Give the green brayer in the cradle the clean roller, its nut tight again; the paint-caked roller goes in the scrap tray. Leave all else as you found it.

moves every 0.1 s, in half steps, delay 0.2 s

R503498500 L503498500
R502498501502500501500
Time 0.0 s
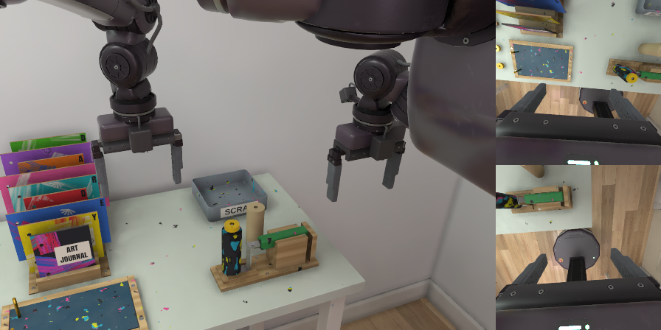C529 R552611418500600500592500539110e622583366 L457606409500600500592500540110e447509342

R498498509506498502500
R493496522515496504500
R486492539525492506500
R479486552534490508500 L504498498
R471482558539486512500
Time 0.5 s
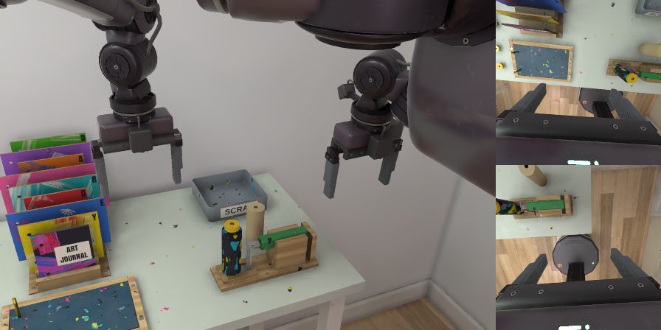C529 R550610423497599511590498542110e625583371 L457606409500600500592500540110e447509342

R467478560542480514500
R464476558542476517500
R464478551541472518500
R468484539537470518500e554458581
R478492529530466517500e557448580
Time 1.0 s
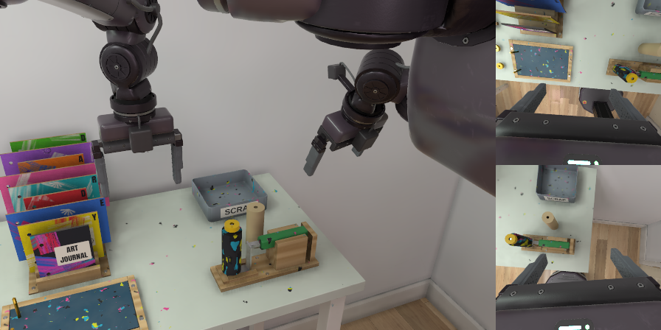C529 R540605439479586546581490557110e637577390 L457606409500600500592500540110e447509342

R493504520521464516500e562440571
R508516509512466511500e562434561
R527524500504468508500e560430550
R545530496496472505500e557430540
R558534496490478500500e553430532
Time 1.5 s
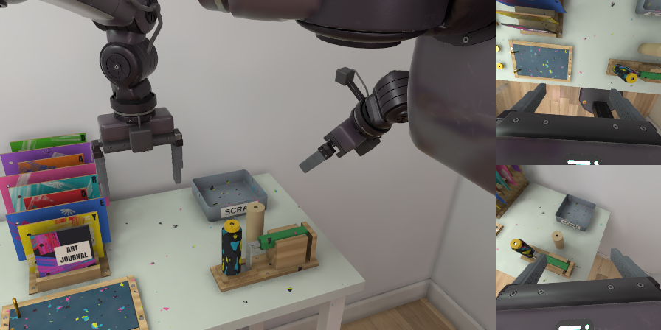C529 R540607444454574549562487578110e654559410 L457606409500600500592500540110e447508342

R566534495485484496500e545434524
R569530494484488495500e539440514 L501498498
R565524494484492495500e534450508
R555516494488496496500e526460505
R542512494490498497500e518472503
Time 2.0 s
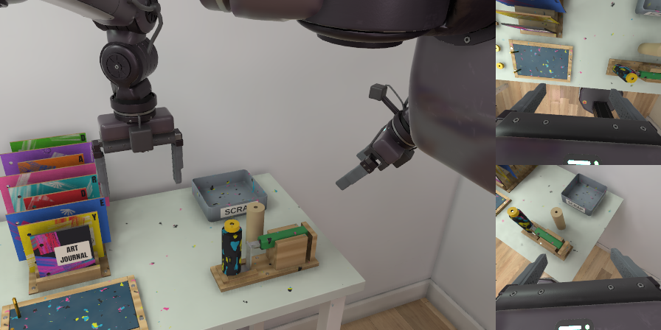C529 R557616443450580532549496587110e668542415 L457606409500600500592500540110e447508342

R526506495e507486500
R511502498497500498500
R502500497498500499500
hold
hold
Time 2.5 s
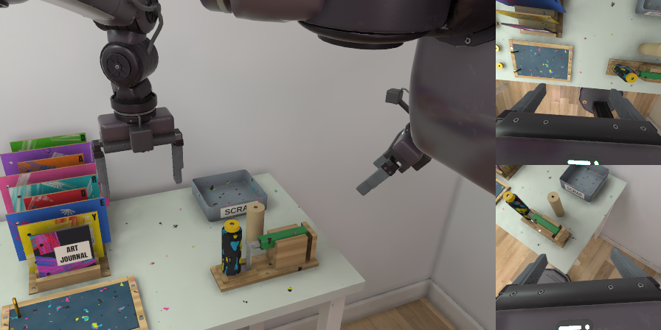C529 R563618443451583527549500587110e671537415 L457606409500600500592500540110e446509342

hold
hold
hold
R502498497
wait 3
B505501503
B515504509
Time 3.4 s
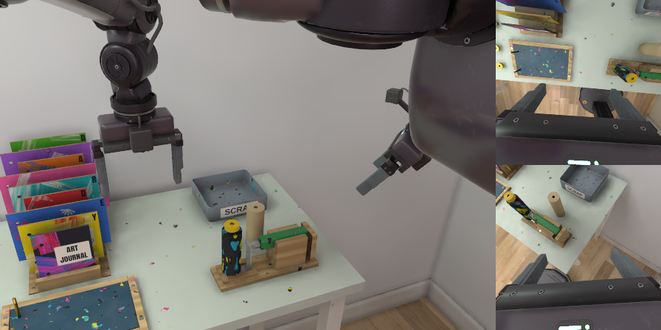C529 R563618442451583527549500587110e671537415 L457606409500600500592500540110e446509342

B525508516
B533511521
B536512523
B534511522
B527508518
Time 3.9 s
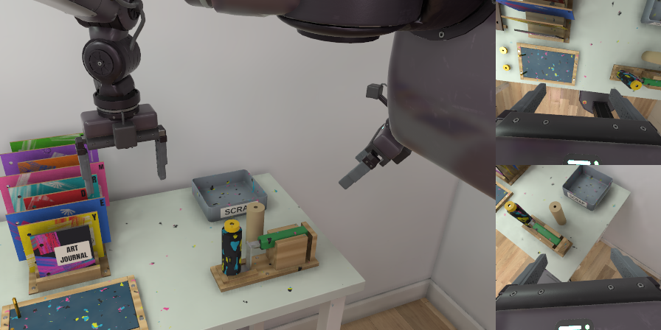C529 R552618449449582525545500589110e660538427 L448606411500600500590500544110e440509344

R511494488 B517505511
hold
hold
hold
hold
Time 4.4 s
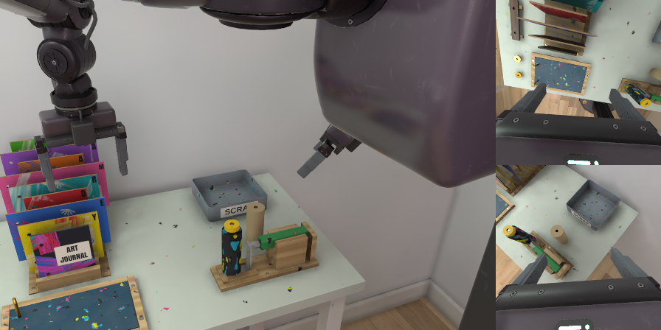C529 R536618457449583522540500592110e647537440 L433606414500600500588500548110e430508345

hold
hold
hold
hold
hold
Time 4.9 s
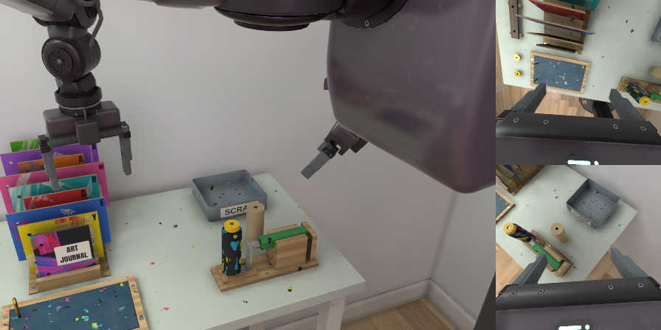C529 R536618458448583522540500592110e646537440 L434606414500600500588500548110e430509346

hold
R504498498500500500460 L508500500500512500460
R503500500500500500460 L511502502500528500460
R501500499500500500460 L523506502500552500460
R503500497500500500461 L534506504500574500500
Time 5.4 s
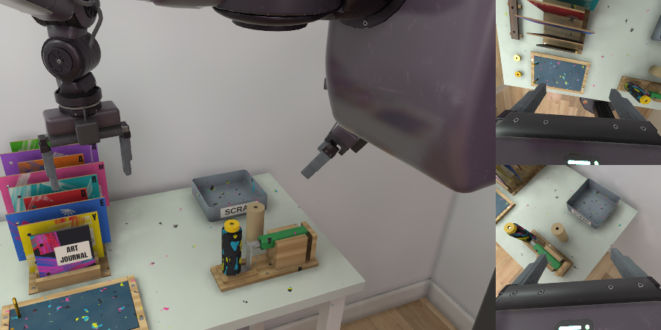C529 R537618457448583522540500592110e647537440 L435606414500600500591500542110e430509346

R503498497 L543506504500590500460e505492524
L545506504500598500461e507490528
L548508504500602500500e505492527
L547508505500602500500e505492527
L545510504500602500500e507492528
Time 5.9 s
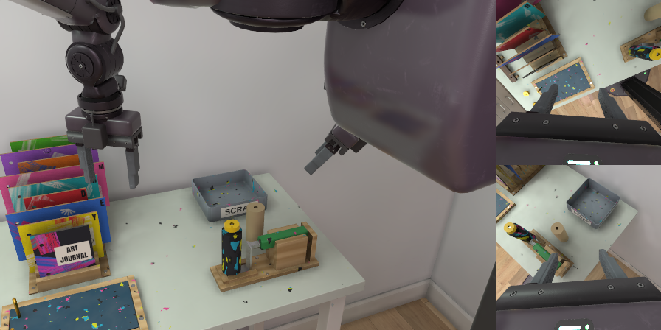C529 R537618457448583522540500592069e647537440 L445609415500600499594500465065e431507351

L544510505500602500500e510488534
L543508504500604500500e510490531
L545508504501604499500e513488533
L545510504500602500500
L544508505500602500500e511502529
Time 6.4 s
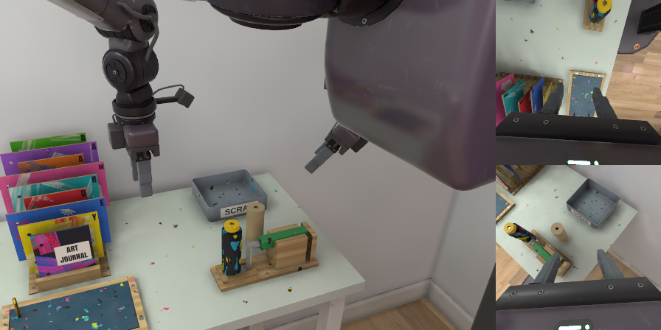C529 R537618457448583522540500592064e647537440 L456611417500600500532500405050e433504357

L545508504500602500500e510508525
L545508504501602499500e514500532
L545510504501602499500e519498536
L543514501500602500500e515510530
L543512504500602500500e515508530
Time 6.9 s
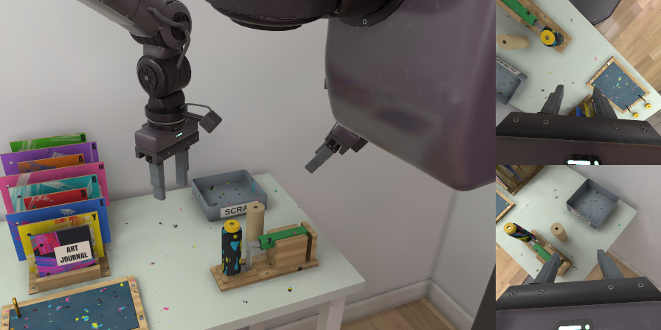C529 R537617457448583522540500592064e647537440 L468614419500600500438500421050e437503365

L543512504500602500500e518510530
Re497504503 L541516502500602500500e518512530
L541516502500602500500
L540516504501602499500e518512530
L538522503501604499500e520518529
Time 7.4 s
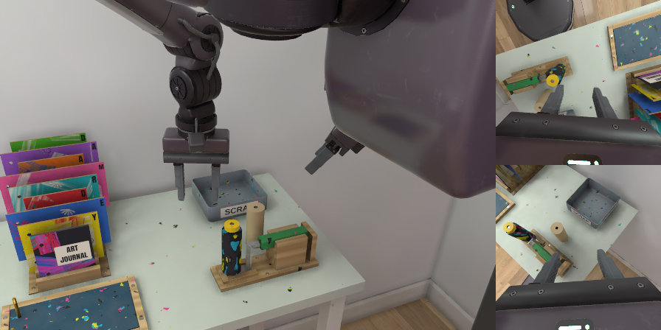C529 R537617457448583522540500592064e647537440 L481618421500600500402500517050e443506376

Re494502503 L538520503501604499500e522516529
Re496500504 L538522503500602500500e524516530
L536520503500594500500e525516526
Re499504499 L530518503500582500500e519518520
L523514499501560499500e516514515
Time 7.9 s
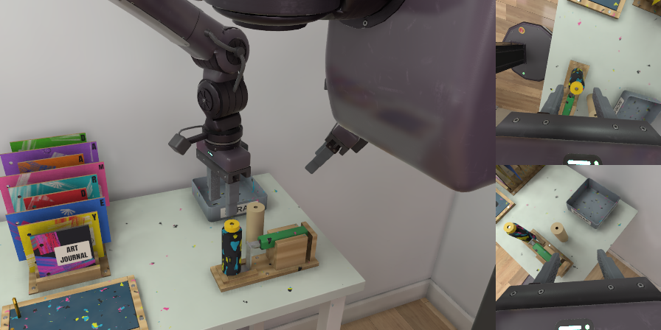C529 R537618457448583522540500592064e647536441 L492625422500600500460500591050e449510383

L513508498501538499500e512504511
L504502498500518500500e507500507
hold
hold
hold
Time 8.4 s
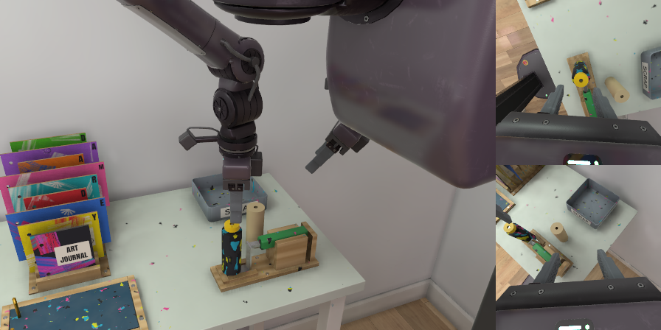C529 R537618457448583522540500592064e647537440 L497627423500600500500500600050e451511386

hold
L500498494
R497498497
L498498496
hold
R500498497
hold
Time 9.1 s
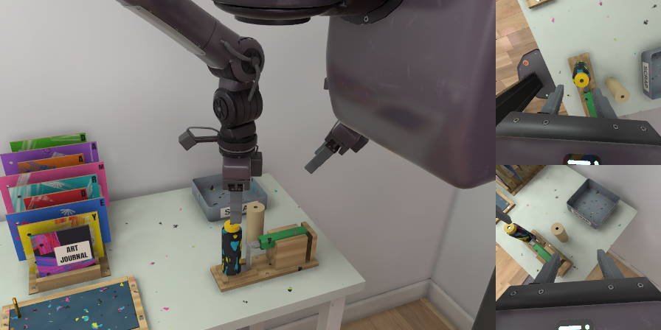C529 R537618457448583522540500592064e646537440 L496627422500600500499500600050e451511385

L499504499
L494514500
L493526502
L490536505e501540496
L493536505e501542496
L496530499e504530498
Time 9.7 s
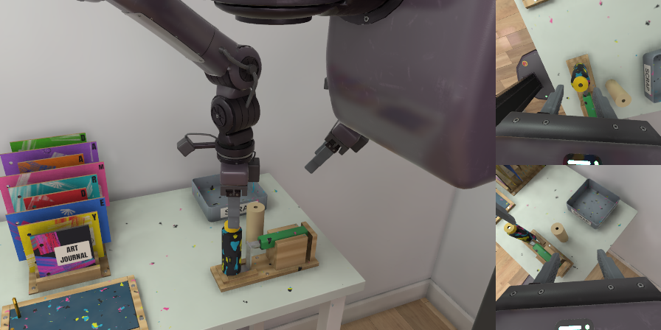C529 R537618457448583522540500592064e646537440 L495632423500600500499500600050e452513386

L499518499
hold
hold
L500498497500500500460
L500498497500500500460
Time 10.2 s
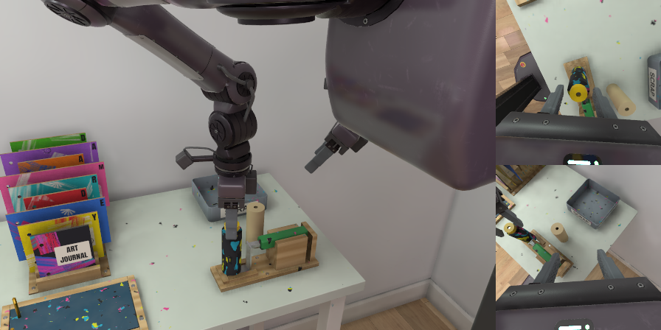C529 R537618457448583522540500592064e647537440 L495638424500600500499500600050e452520385

L500498497500500500460
L500498497501500501460
L500498497503500500470
hold
L499500499500500500500
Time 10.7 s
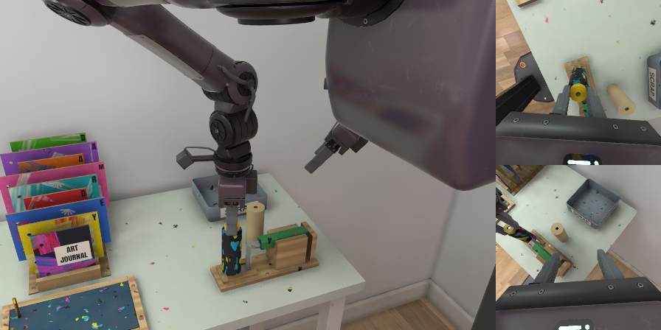C529 R537618457448583522540500592064e647537440 L495637424500600500499500600027e452520385

hold
hold
hold
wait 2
L500500497500478500500
L500500497500450500500
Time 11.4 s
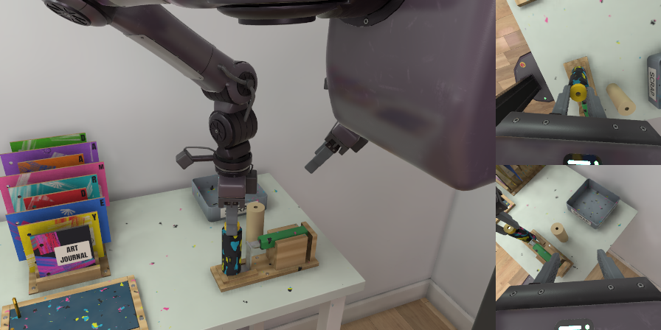C529 R537618457448583522540500592064e647537440 L495637424500600500499500600027e452520385

L499498499503422500500
L499498499501402501500
L499500499500394500500
L500500497500392500500
L500498497501392501500
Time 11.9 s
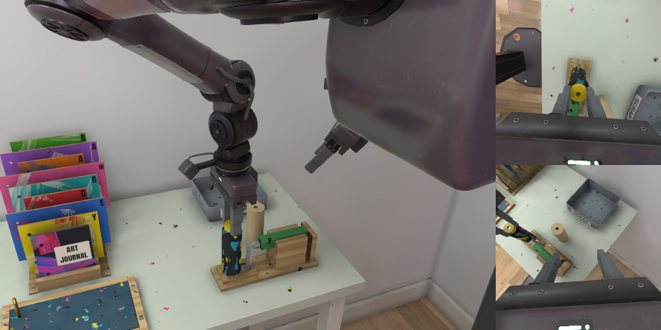C529 R537618457448583522540500592064e647537440 L495637424500600500439500579027e450527380

L500498497501394501500
L500500497499394501500
L500500497499394501500e502522491
L500498497500394500500
L500498497499394501500
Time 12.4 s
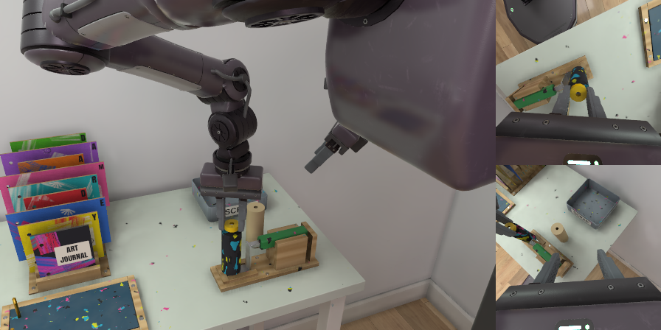C529 R537618457448583522540500592064e647537440 L495637424501600500401501489027e449535375

L500498497499394501500
L500500497499392501500
L500500497500392500500
L500498497500394500500
L500498497499394501500
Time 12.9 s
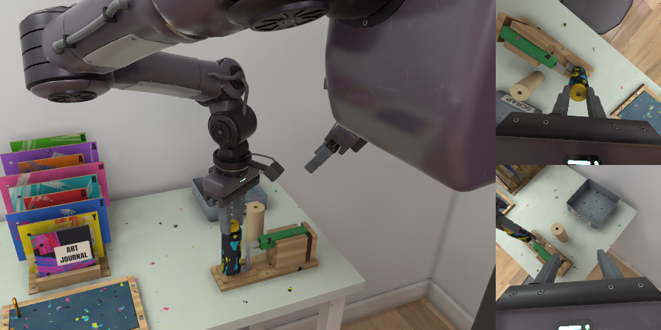C529 R537618457448583522540500592064e647537440 L494637424500600500458500409027e449542370

L501498499500394500500
L503498497500394500500e504508498
L500498497500394500500e503498506
L500498497500392500500e502496504
L500498497499392499500e503500503
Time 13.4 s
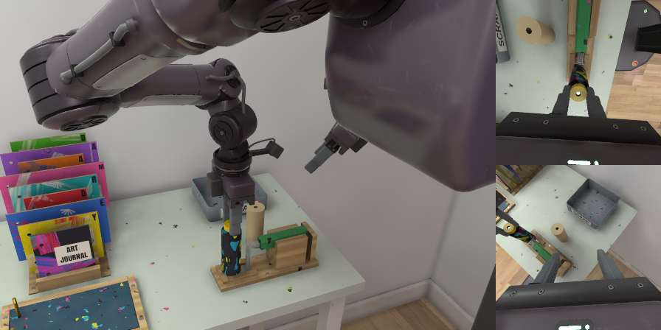C529 R537618457448583522540500592064e647537440 L495637424500600500546500411027e451547368

L500498497499394499500e500500503
L500498497500394500500e501502501
L501498496501392499500e500500500
L500498497501396499511e500500500
L500498497501416499500
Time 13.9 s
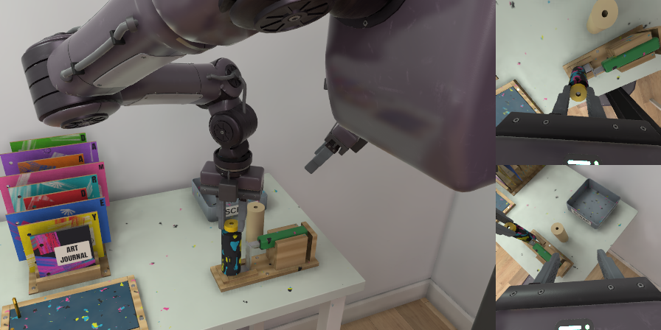C529 R537618457448583522540500592064e647537440 L494637424499600500600501493027e451547369

L501498499501440499500
L501498499501468499500
L500500497
L498500496500498500500
hold
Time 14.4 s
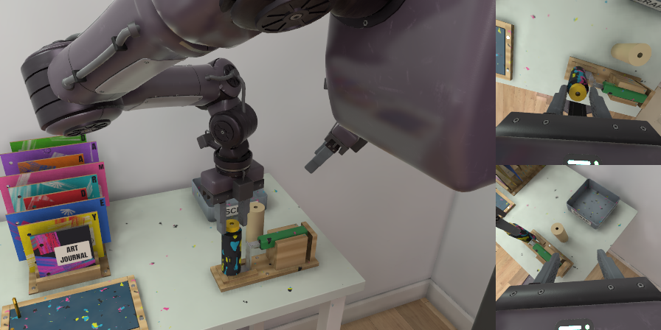C529 R537618457448583522540500592064e647537440 L495637424500600500581500558038e451548367

hold
hold
L501498499500524500500
L501498499500548500500
L499498499500572500500e495480514
L500500497500594500500
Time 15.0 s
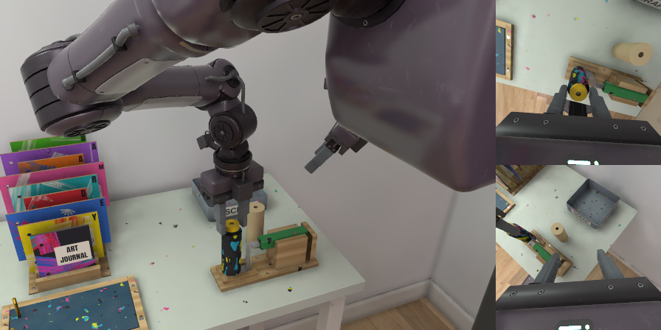C529 R537618457448583522540500592064e647537440 L495637424500600500588500548038e451547368

L500498497500602500500
L500498497500604500500
L500498497500604500500e497472519
L500498497500604500500
L500498497500604500500
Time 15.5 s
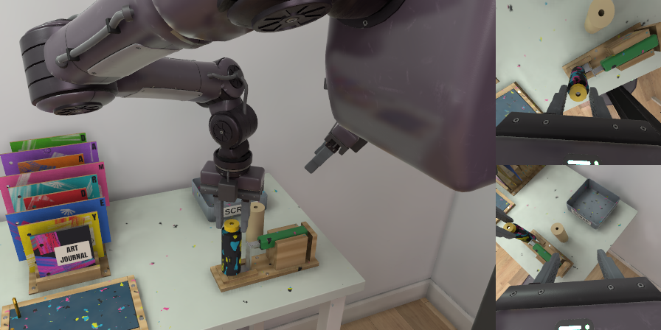C529 R537618457448583522540500592064e647537440 L495637424500600500592500460038e449541372

L500500497500604500500
L499500499500604500500e501472520
L500498497500604500500
L500498497500604500500
L500498497500602500500
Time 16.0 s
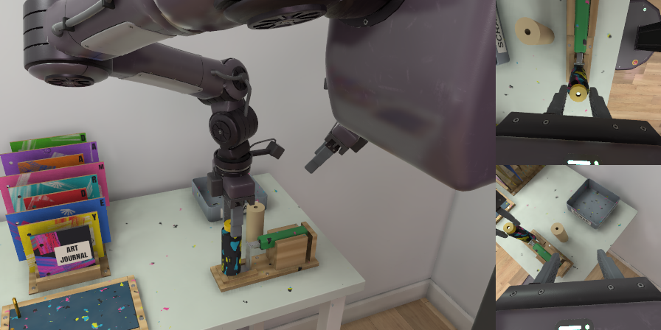C529 R537618457448583522540500592064e647537440 L495637424500600500526500403038e449535375

L500498497500602500500e505472521
L500498497500604500500
L500498497500604500500
L499498499501604499500e508466521
L500500497501604499500
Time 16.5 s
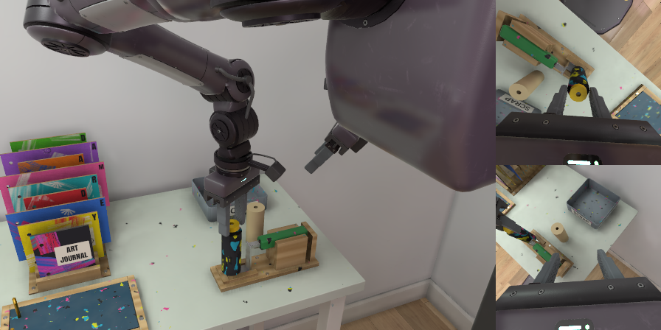C529 R537618457448583522540500592064e647537440 L495637424499600500426499433038e450526381

L500498497500604500500
L500498497500604500500e509484514
L500498497500602500500e501500501
L500500497500602500500e503500503
L499500499500604500500e501500501
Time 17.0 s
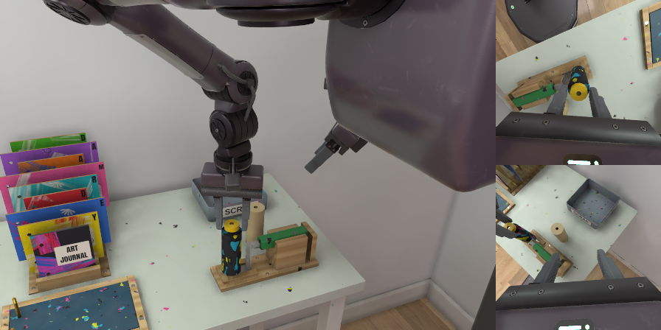C529 R537618457448583522540500592064e647537440 L495637424500600500403500526038e452520385

L499498499500604500500e500508497
L500498497500604500500
L498500496500604500500e501500501
L500498497500600500500
L500498497500582500500
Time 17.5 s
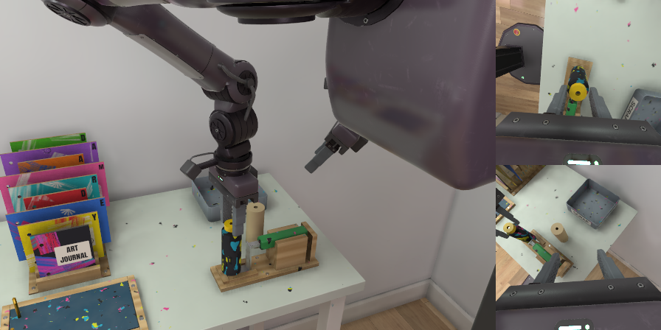C529 R537618457448583522540500592064e647537440 L494637424500600500469500595038e452520385

L501498499500560500500
L500500497500532500500
hold
hold
L498498496500498500462
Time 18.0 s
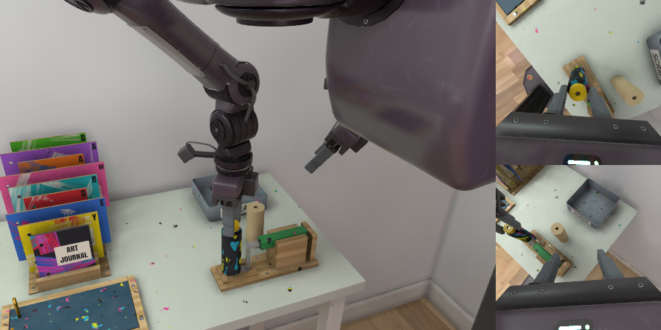C529 R537618457448583522540500592064e647537440 L495637424500600500525500597038e454517387

hold
hold
hold
hold
hold
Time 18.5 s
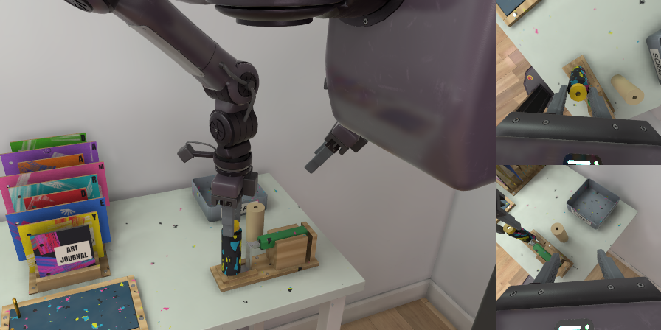C529 R537618457448583522540500592064e647537440 L495637424500600500524500597038e454517387

L500500497501498499500
L500500497501478499500
L500500497500454500500
L500500497500428500500
L500500497500406500500
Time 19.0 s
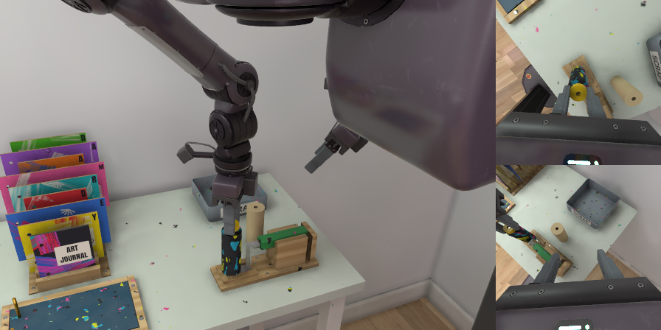C529 R537618457448583522540500592064e647537440 L495637424500600500513500599027e453518386

L500500497501398499500
L500500497501396499500
L500500497500396500500
L500500497500396500500
L500500500501396499500
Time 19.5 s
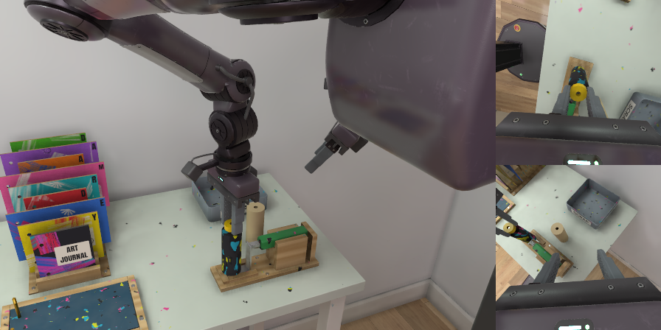C529 R537618457448583522540500592064e647537440 L495637424500600500429500571027e450527381

L499500499500396500500
L500500497500396500500
L500500497501396501500
L501500499501396501500
L501500499500396500500e504522490
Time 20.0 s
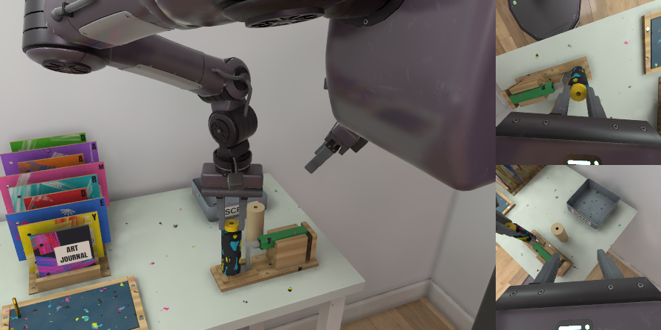C529 R537618457448583522540500592064e647537440 L494637424500600500402500479027e449535375

L500500497500396500500
L500500497500396500500
L500500497500396500500
L500500497500396500500
L500500497500396500500
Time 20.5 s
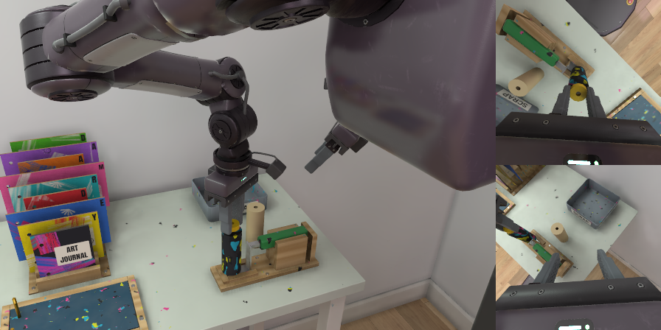C529 R537618457448583522540500592064e647537440 L495637424500600500455500411027e449541372

L500500497500396500500
L500500497500398500500e504506501
L501500499500398500500e502498507
L501500499500396500500e502498507
L501500499500396500500e503502503
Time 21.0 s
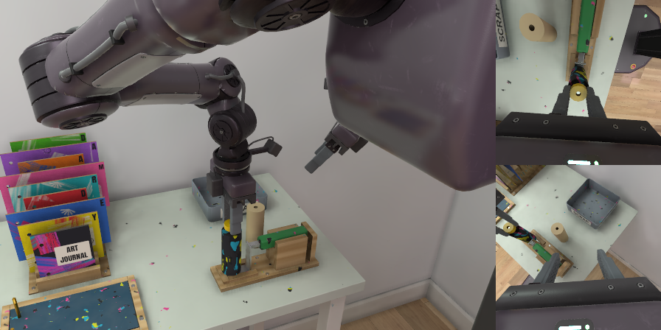C529 R537618457448583522540500592064e647537440 L494637424500600500550500414027e450546368

L501500499500396500500e503500503
L500500497500396500500e503500503
L500500497500396500500e502500504
L500500497500400500511e501502501
L500500497500418500500
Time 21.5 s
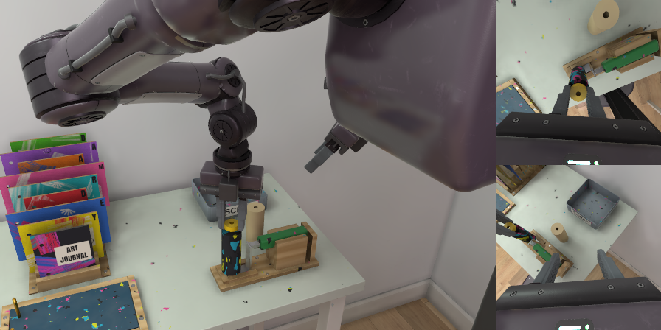C529 R537618457448583522540500592064e647537440 L494637424500600500600500505027e450546369

L500500497500442500500
L500500497500468500500
hold
hold
hold
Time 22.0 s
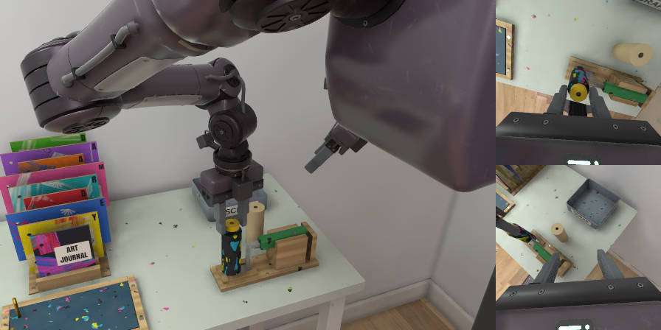C529 R537618457448583522540500592064e647537440 L494637424500600500582500558038e451548368

hold
L500498497500522500500
L500498497500548500500
L501498499501574499500e495480514
L501498499500594500500
L500498497500602500500
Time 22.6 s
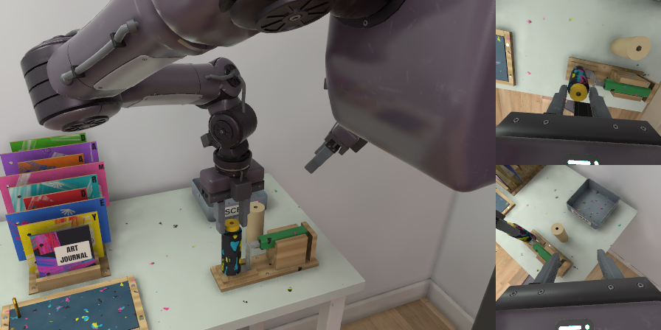C529 R537618457448583522540500592064e647537440 L495637424500600500593500536038e450545369

L500500497500604500500
L497500497500606500500e497472519
L500498497500606500500
L500498497500604500500
L500498497500604500500
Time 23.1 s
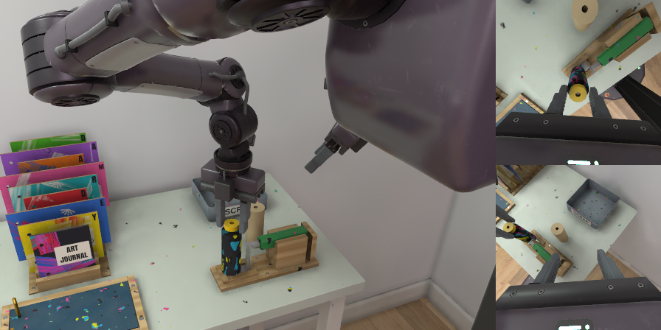C529 R537617457448583522540500592064e647537440 L494637424500600500582500442038e449539373

L500498497501604499500e499470518
L500498497501604499500
L500498497500604500500
L500498497500604500500
L499498499500604500500
